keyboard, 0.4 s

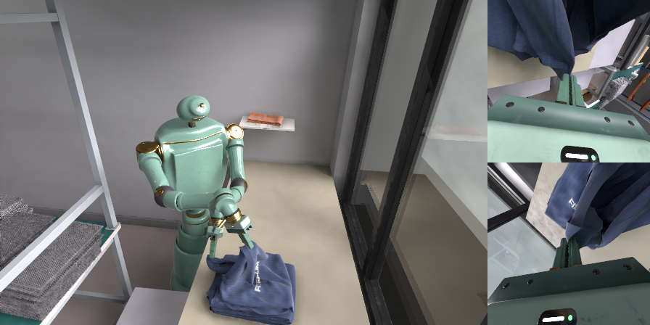R 27 813 846, 46 85 -23, -63 50 59, 3. L -128 923 901, -12 78 -61, -14 -62 -77, 2. Base. Camera 1877, 0 47 88, 100 -1 0

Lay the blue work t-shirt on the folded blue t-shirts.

R> x3 L> a1 f5 s7 x2
